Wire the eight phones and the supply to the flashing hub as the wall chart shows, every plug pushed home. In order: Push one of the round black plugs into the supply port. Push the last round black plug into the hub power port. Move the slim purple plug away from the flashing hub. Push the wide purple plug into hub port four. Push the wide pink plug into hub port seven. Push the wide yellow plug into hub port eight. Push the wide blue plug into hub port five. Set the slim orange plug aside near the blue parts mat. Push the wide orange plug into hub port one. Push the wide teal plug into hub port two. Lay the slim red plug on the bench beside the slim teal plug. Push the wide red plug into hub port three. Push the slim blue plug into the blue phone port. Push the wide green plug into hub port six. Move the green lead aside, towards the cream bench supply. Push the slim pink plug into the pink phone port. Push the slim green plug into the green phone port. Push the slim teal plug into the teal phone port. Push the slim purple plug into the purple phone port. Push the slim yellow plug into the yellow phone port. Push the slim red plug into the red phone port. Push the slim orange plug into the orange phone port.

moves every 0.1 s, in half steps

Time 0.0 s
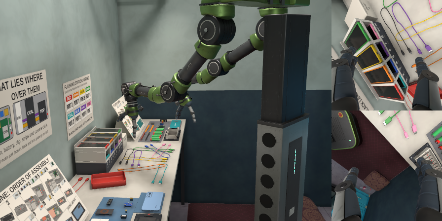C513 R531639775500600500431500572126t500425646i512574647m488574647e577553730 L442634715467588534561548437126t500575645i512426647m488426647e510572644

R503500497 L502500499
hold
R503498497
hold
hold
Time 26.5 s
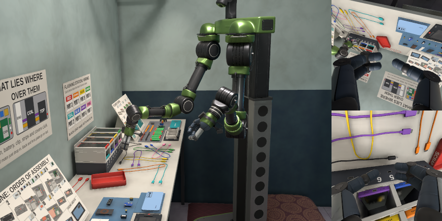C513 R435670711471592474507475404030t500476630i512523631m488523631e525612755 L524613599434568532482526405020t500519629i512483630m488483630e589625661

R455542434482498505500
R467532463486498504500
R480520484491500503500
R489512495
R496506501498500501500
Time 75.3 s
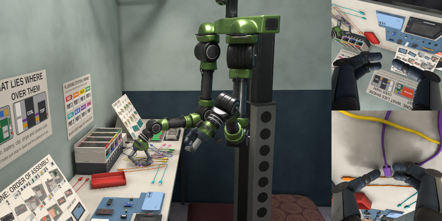C513 R460685695494597478598511519024t500479629i512519630m488520631e559626747 L519613564434568532482526405020t500519629i512483630m488483630e583625627

Ri500502501
hold
R501502502500496500500
R501502504500492500500t500504500i500497501m500496500
R499502504500492500500t500505500i500496501m500495500
Rt500505500i500495500m500495500
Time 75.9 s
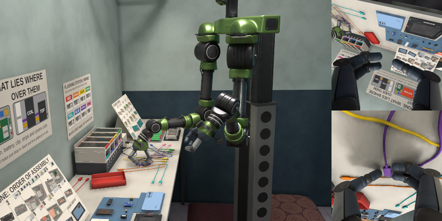C513 R460685695495597478597511523017t500483629i512517631m488517631e559626747 L519613564434568532482526405020t500519629i512483630m488483630e583625627

Rt500505500i500495500m500495500
Rt500505500i500495500m500495500
Rt500505500i500495500m500495500
Rt500499500i500495500m500500499
Rt500503498i500498498m500498498
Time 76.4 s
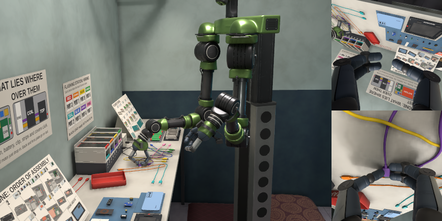C513 R460685695495597478597511523009t500486629i512512631m488512631e558626746 L519613564434568532482526405020t500519629i512483630m488483630e583625627

Ri500498498
Rt500504498i500498498m500497499
Rt500504499i500497499
Rm500496499
Rt500504498i500496498
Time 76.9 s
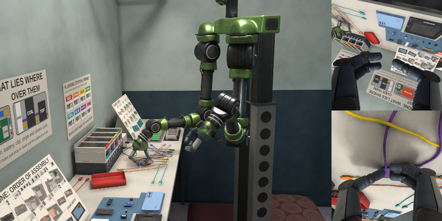C513 R460685695494597478597511523007t500488629i512512631m488512630e558626746 L519613564434568532482526405020t500519629i512483630m488483630e583625627

R502502501m500495498
R501498502t500505497i500495497
R503490505t500506497
R502476509i500495497m500494497
R499462510501504498500t500507496i500494497
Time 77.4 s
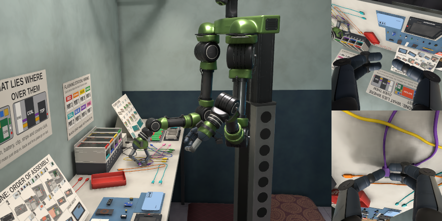C513 R460682696495597478597511523007t500488629i512512630m488512630e559626747 L519613564434568532482526405020t500519629i512483630m488483630e583625627

R484442506502520492500m500493497
R468424501506542487500
R457420498509564484500t500509495i500493497
R453428496509578484500t500509494i500493496m500492496
R451444498506586487500
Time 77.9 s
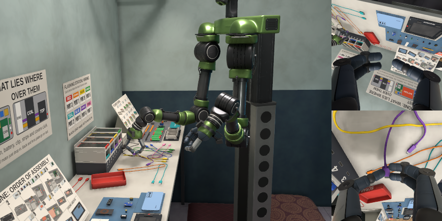C513 R452667696497599484598500483007t500488629i512512631m488512631e549625742 L519613564434568532482526405020t500519629i512483630m488483630e583625627

R452458498503588489500t500510493i500492495m500491495
R456474501502588492500
R458484502504588495500t500511493m500490495
R460496503505588497500
R460506503506588500500t500512492i500491495m500489494
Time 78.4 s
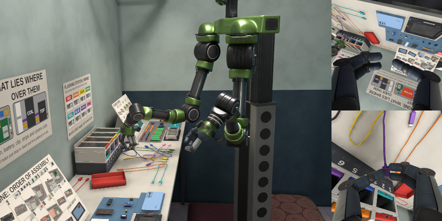C513 R442662696492599489564497424007t500488629i512512631m488512631e533620732 L519613564434568532482526405020t500519629i512483630m488483630e583625627

R461520503508588502500
R463534506510586507500t500513491i500490494
R467552507514584510500
R470564510515578513500t500514490i500489494m500488493
R480558511513560512500
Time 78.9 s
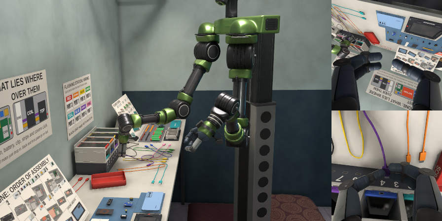C513 R434672698484599506505507400007t500488629i512512631m488512631e519612722 L519613564434568532482526405020t500519629i512483630m488483630e583625627

R489544509509540511500
R496528507506524508500t500515489i500488493m500487492
R499516504503514505500
R501508502
hold
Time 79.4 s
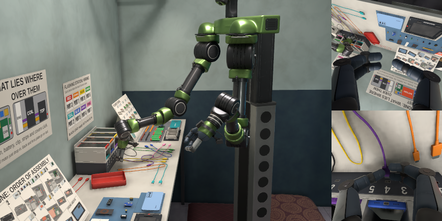C513 R432677699481597513489511401007t500488629i512512631m488512630e513607718 L519613564434568532482526405020t500519629i512483630m488483630e583625627

hold
hold
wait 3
R495502503
R488502505
R482500503
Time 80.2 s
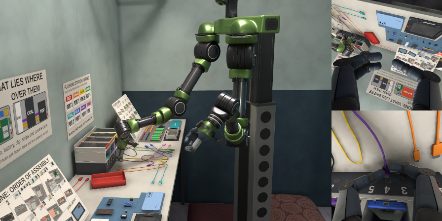C513 R431677699481597512489510401007t500488629i512512631m488512630e513607718 L519613564434568532482526405020t500519629i512483630m488483630e583625627

R482500503
R486500504
R488500505t500516488m500486491
R491500503499500502500
R493500504
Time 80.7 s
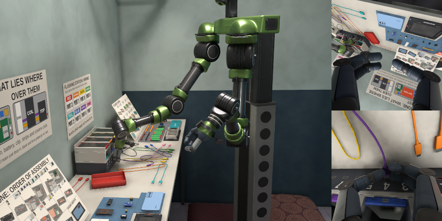C513 R428677699481597512489510401007t500488629i512512631m488512630e509604717 L519613564434568532482526405020t500519629i512483630m488483630e583625627

R493500502
hold
hold
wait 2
R493498502
R489498503
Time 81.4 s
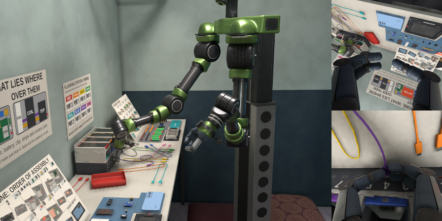C513 R428677699480597512489510401007t500488629i512512631m488512630e509603717 L519613564434568532482526405020t500519629i512483630m488483630e583625627

R487498502
R484500504
R482500503
R482500503
hold
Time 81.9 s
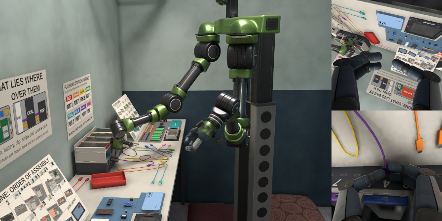C513 R426677699481597513489511401007t500488628i512512631m488512630e507601716 L519613564434568532482526405020t500519629i512483630m488483630e583625627

R487498502
hold
hold
R495500503
R499500502
hold
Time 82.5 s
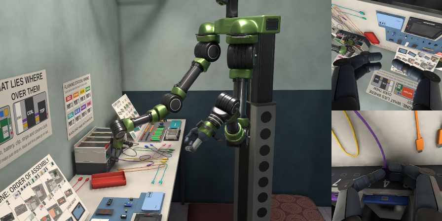C513 R426677699480597512489510401007t500488629i512512631m488512630e507602716 L519613564434568532482526405020t500519629i512483630m488483630e583625627

R500500500
hold
R499500502
hold
Rt500512492i500491496m500489494
Rt500504498i500497499m500496498
Rt500499500i500501500m500501500
Rt500498500i500502500m500502500
Rt500496500i500504500m500504500
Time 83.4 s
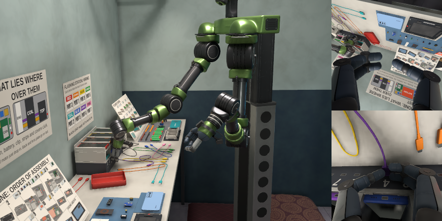C513 R426677699480597512489510401008t500488629i512513631m488512630e507602717 L519613564434568532482526405020t500519629i512483630m488483630e583625627

Rt500495500i500505500m500505500
Rt500493500i500506500m500508500
Rm500509501
Rt500496501i500503500m500508501
hold
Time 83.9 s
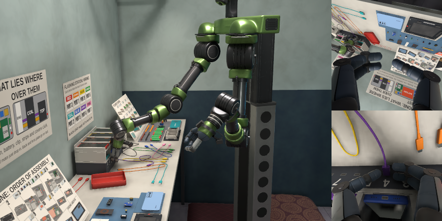C513 R426677699480597512489510401023t500480629i512519631m488521630e507602717 L519613564434568532482526405020t500519629i512483630m488483630e583625627

R502500501
R506488500
R513474498
R517460499m500499500
R520452502499498498500t500502500i500498500m500496500
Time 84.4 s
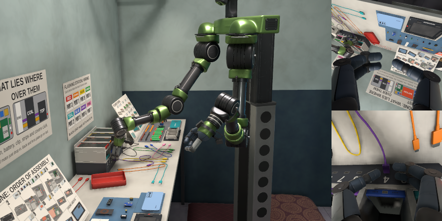C513 R427674699480597512489510401026t500479630i512520631m488523631e510604718 L519613564434568532482526405020t500519629i512483630m488483630e583625627

R532450526492492491500t500502499i500498499m500499499
R544448555482486484500t500506497i500495498m500496498
R553444587472478483500t500501500i500499500m500499500
R554436604464470487500t500503498i500498499m500497499
R553432616462466495500t500498502i500501501m500498501
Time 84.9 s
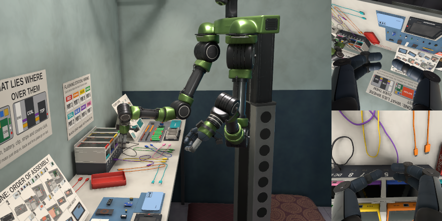C513 R436660711488599495502495400019t500483628i512517630m488520630e522616731 L519613564434568532482526405020t500519629i512483630m488483630e583625627

R552428620463466504500i500501501
R549426623466466511500
R547426623466468517500
R544426624468472522500
R545428622472476525500
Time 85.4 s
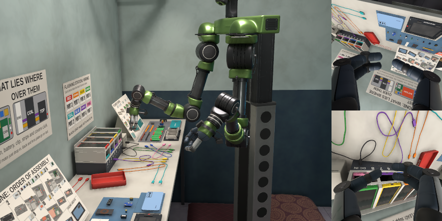C513 R447643737485592464529470409020t500481630i512517631m488518630e539623746 L519613564434568532482526405020t500519629i512483630m488483630e583625627

R547428623475480528500
R547430623477482529500
R547430621480484532500
R547430621483486535500
R550430619487490538500
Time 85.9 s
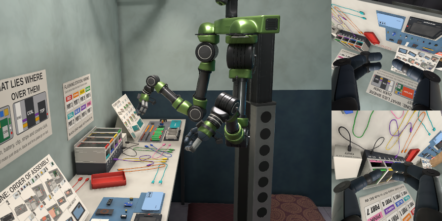C513 R457626764471579446549464421020t500481630i512517631m488518630e548625754 L519613565434568532482526405020t500519629i512483630m488483630e583625627

R549432615490492539500
R544442597494496534500
R535456573498498527500
R521474542
R509490517500500506500
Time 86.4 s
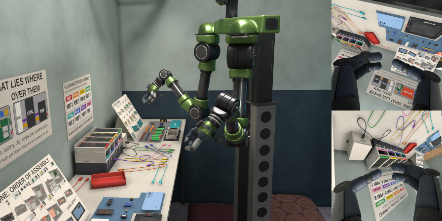C513 R465614784456568442560474424020t500481630i512517631m488518630e551625758 L519613565434568532482526405020t500519629i512483630m488483630e583625627

hold
hold
hold
R502500501
R502490501e497488503 L502490501e499490496
R502474501e497472503 L502474501e499472496
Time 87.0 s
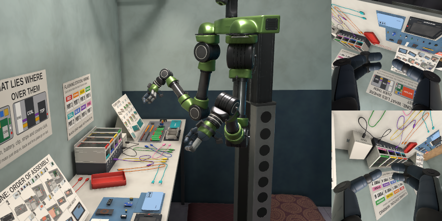C513 R465613784456568442560474424020t500481630i512517631m488518630e551625758 L519613565434568532482526405020t500519629i512483630m488483630e583625627

R502458501e497456503 L502456501e497456495
R502448501e494448505 L502448501e498448493
R504446501e494448505 L504446501e498448493
R502452501e498450501 L502454501e499450498
R502468501e500460500 L502470501e500460500
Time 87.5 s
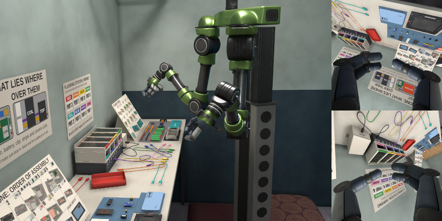C513 R465602784456568442560474424020t500481630i512517631m488518630e550614758 L519602565434568531482526405020t500519629i512483630m488483630e583614626

hold
hold
R502502501
hold
hold
B500499497
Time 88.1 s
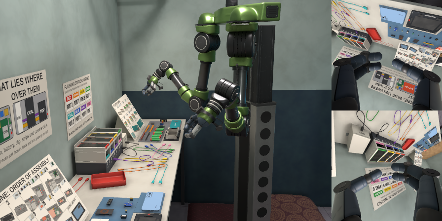C513 R465600784456568442560474424020t500481630i512517631m488518630e551611758 L519600565434568532482526405020t500519629i512483630m488483630e583612627

B500496489
B500491477
B500486465
B499482454
B499479444
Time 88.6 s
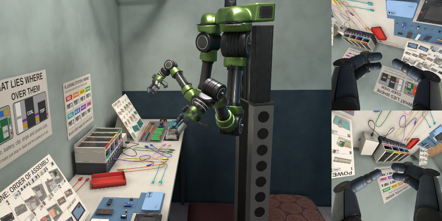C513 R474600802450568447551474418020t500481630i512517631m488518630e556611768 L504600578438568538472526408020t500519629i512483630m488483630e575611634

B499476436
B499474430
B498473426
B498472424
B498471424
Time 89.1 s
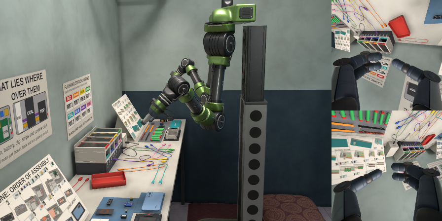C513 R503600845438568462528474408020t500481630i512517631m488518630e574611789 L474600621450568553449526418020t500519629i512483630m488483630e556611656

B499472426
B499474430
B499476436
B499479444
B499483453
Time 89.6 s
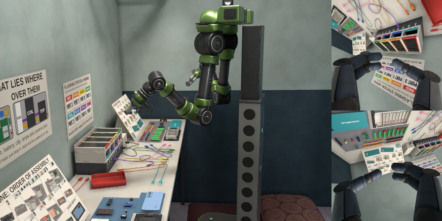C513 R542600877430568478504473404020t500481630i512517631m488518630e595611805 L456600668465568564430526434020t500519629i512483630m488483630e545611680

L502502494 B499487464
B500491476
B500496489
hold
hold
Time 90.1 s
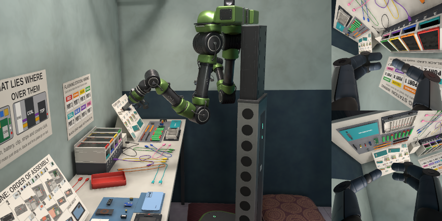C513 R555600885428568484496474404020t500481630i512517631m488518630e603611809 L453600683470568567425526439020t500519629i512483630m488483630e543611688

hold
hold
hold
L508518528497504497500t500502500i500498500m500498500
L514540557493510494500i500497500m500497500
